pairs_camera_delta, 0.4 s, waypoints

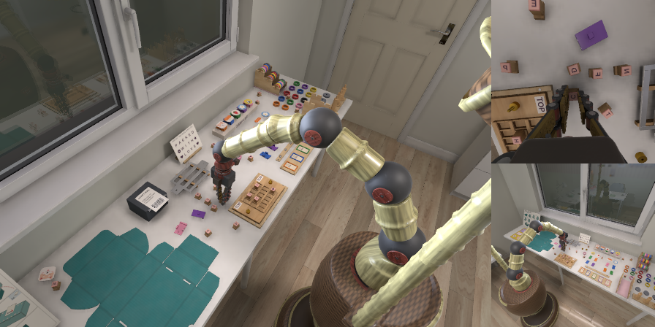R -100 149 1306, -7 70 72, -81 -46 37, 17. Base. Camera 1085, 7 -69 -72

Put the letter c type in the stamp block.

position x=+15 y=-30 z=-24 rotation rx=+0.0 ry=+0.1 rz=-0.1 grip=-6
